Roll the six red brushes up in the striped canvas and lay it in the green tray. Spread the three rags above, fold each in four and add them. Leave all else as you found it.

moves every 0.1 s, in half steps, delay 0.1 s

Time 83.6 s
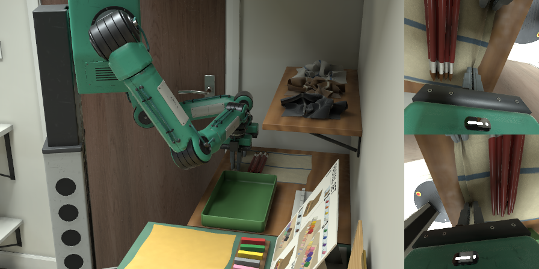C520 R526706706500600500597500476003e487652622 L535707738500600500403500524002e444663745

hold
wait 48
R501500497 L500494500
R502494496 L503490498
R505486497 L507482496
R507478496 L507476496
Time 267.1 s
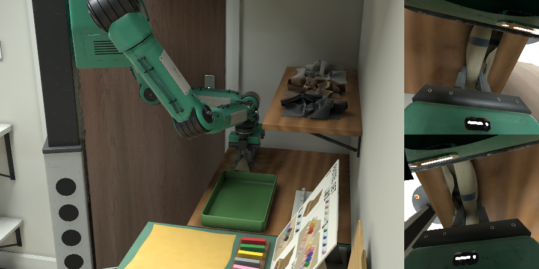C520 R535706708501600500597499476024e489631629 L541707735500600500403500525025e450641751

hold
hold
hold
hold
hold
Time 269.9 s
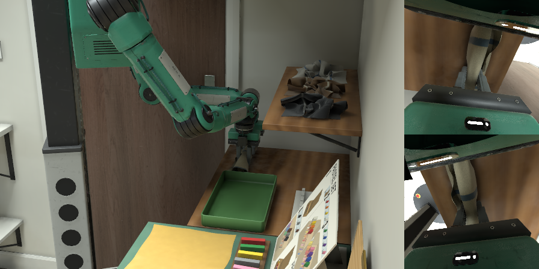C520 R534703709500600500597500476024e489630629 L540704735499600500403499525024e450641751

hold
hold
hold
hold
hold
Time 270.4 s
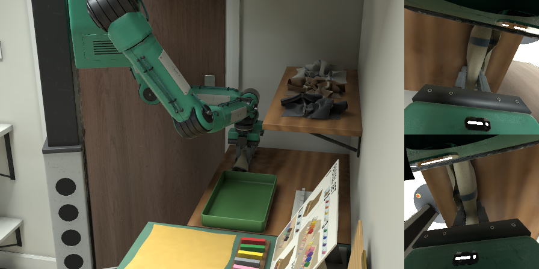C520 R534703709500600500597500476024e489630629 L540704735499600500403499525024e450641751

hold
hold
hold
hold
hold
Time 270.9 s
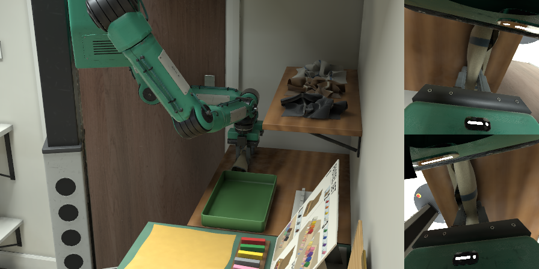C520 R533703709500600500597500476024e489630629 L540704736499600500403499525024e450641751

hold
hold
hold
hold
hold
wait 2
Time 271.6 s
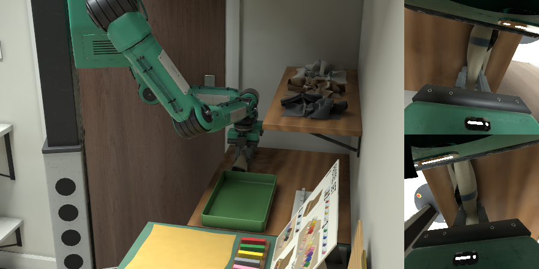C520 R533703709500600500597500476024e489630629 L540704736499600500403499525024e450641751

hold
hold
hold
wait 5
Le509494525
L508494493e516488553
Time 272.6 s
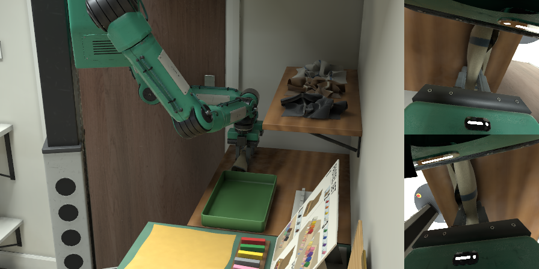C520 R533703709500600500597500476023e489631629 L540704736499600500403499525024e450641753

Le523482565
Le528476565
L508496493e530472564
Le532470560
R505496497 Le533470555
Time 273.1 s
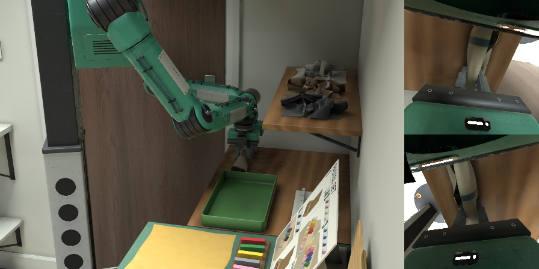C520 R533703709500600500597500476023e489630629 L540704736499600501403499524024e456635770

R505490497 L508488493
R507482496 L508480493e512488516
R509472495 L508470491
R508464493 L510464490
R508460493 L510460490
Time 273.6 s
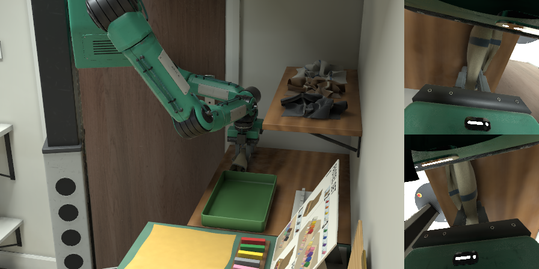C520 R533699709500600500597500476023e490630627 L540701736499600500403499524024e459632776

R508460493 L508458491
R507462489 L508460486e511490512
R508464486 L508462482e515488510
R504504502500500500500 L501502502500500500500
R500520504
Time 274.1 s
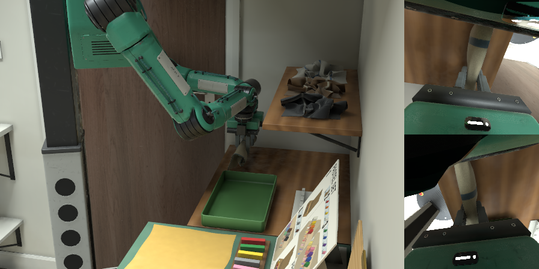C520 R533690706500600500597500476023e491630625 L539694733499600500403499524024e459631777

hold
R500496504500500500492
R498498504500500500500 L500498500498500501492
hold
hold
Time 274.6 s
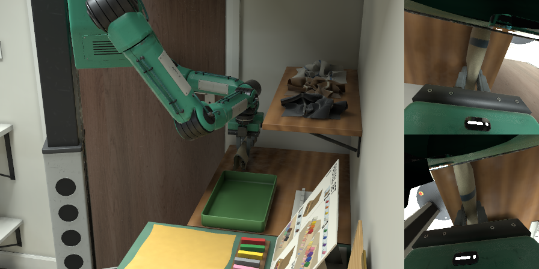C520 R533693706499600499597500475022e491630625 L540695733498600500403498524023e459632777

hold
hold
hold
hold
hold
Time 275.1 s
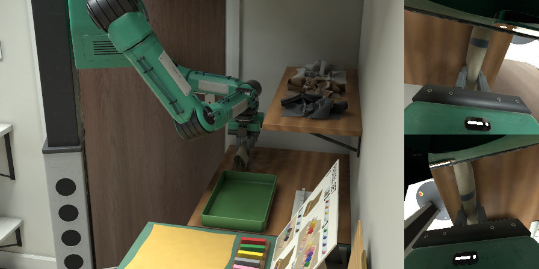C520 R533693706499600499597500475022e491630625 L540695733498600500403498524023e459632777

hold
hold
hold
hold
hold
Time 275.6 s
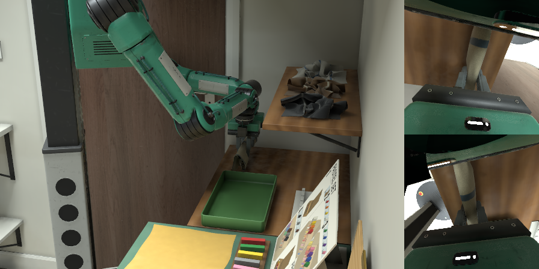C520 R533693706499600499597500475022e490630625 L540695733498600500403498524023e459632777

hold
hold
hold
L499498503
hold
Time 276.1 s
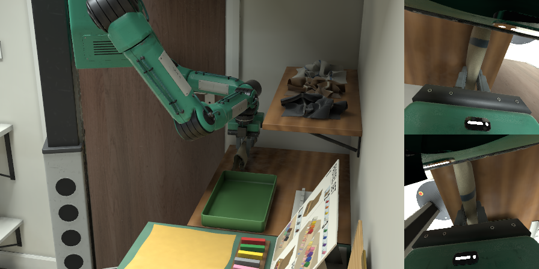C520 R533693706499600499597501475022e490630625 L539695733498600500403498524023e459632777

hold
hold
hold
hold
hold
hold
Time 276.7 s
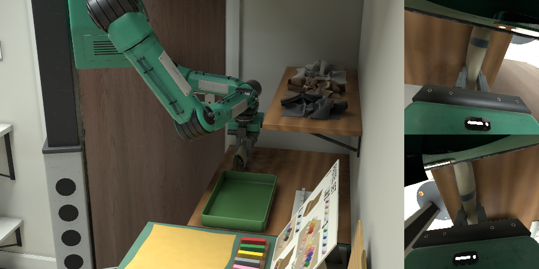C520 R533693706499600499597501475022e490630625 L539695733498600500403498525023e459632777

hold
hold
hold
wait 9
Le500506491
Le489518472
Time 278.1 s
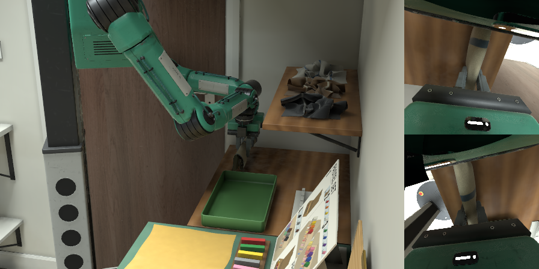C520 R533693707499600499597501475022e490630625 L539695734498600500403498524023e459632776

Le479526452
L501496497e476528442
Le478526437
Le484520444
hold
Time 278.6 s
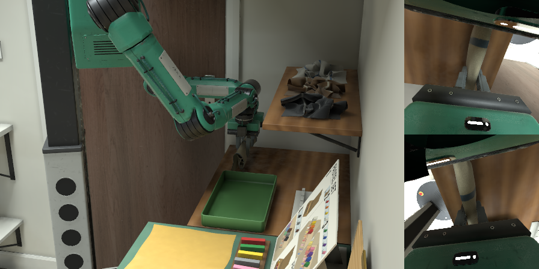C520 R533693707499600499597500475022e490630625 L539695734498600500403498524023e453639763

hold
hold
hold
R500492496 L500492493
R500488491 L500486488
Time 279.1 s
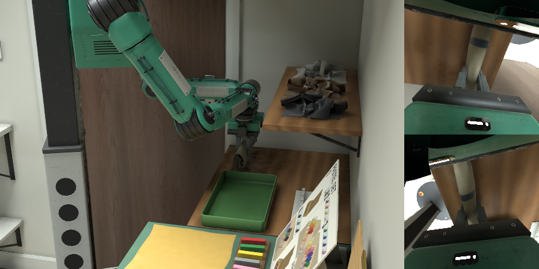C520 R533693707499600499597500475022e490630625 L539695734498600500403498524023e452639762

R498482485 L500480484
R496478481 L500476479
R497476479 L498474476
R498478476 L498476476
R497482470 L497482470
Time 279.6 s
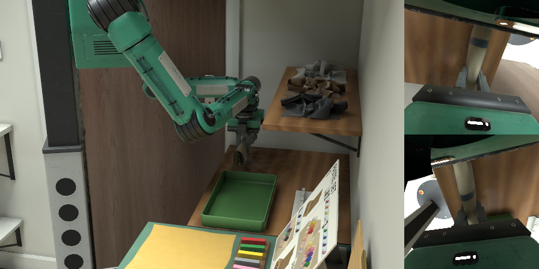C520 R533688702499600499597500475022e491630620 L539690729498600500403498524023e453639761

R494488465 L496486461
R492494461 L494490457
R492496458 L493494456
R492498458 L493496456
R492498458 L493496456e503504468
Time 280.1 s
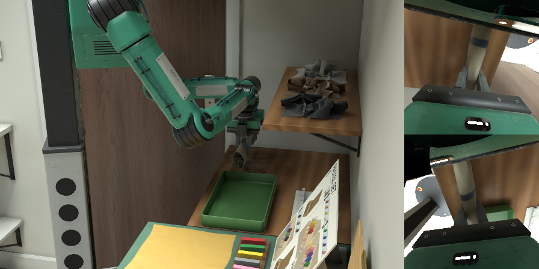C520 R532686692500600500597500476022e489631610 L538688719498600500403498524023e454640755

R491498459 L493496456
R491498459 L491498457
R491498459 L493496456
R493498460 L494496457
R496498468 L494496465
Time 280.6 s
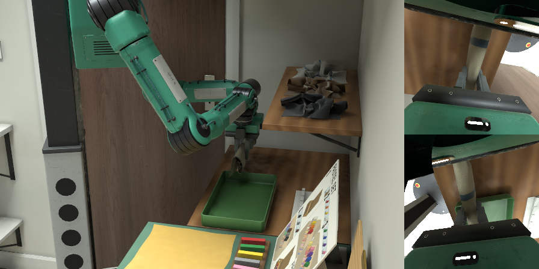C520 R530686682499600500597500475022e486632600 L536688708498600500403498524022e454640749

R496498477 L497498474
R496498489 L497498486
hold
hold
hold
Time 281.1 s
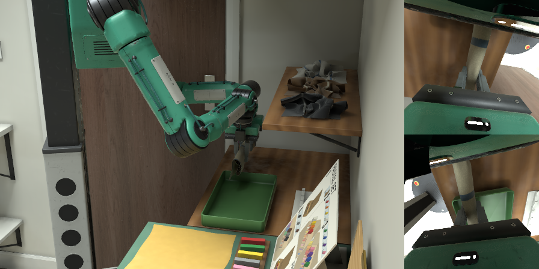C520 R529686678499600499597501475022e485631597 L535688705498600500403498524022e454641747

hold
hold
hold
hold
hold
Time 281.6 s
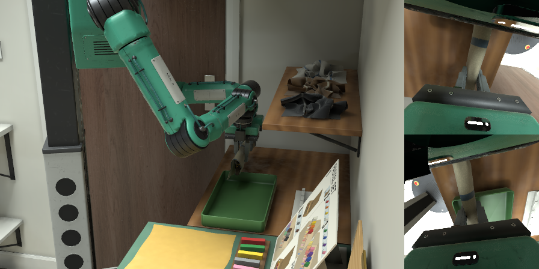C520 R529686678499600499597501475022e485631597 L535688705498600500403498524022e454641747

hold
hold
hold
hold
hold
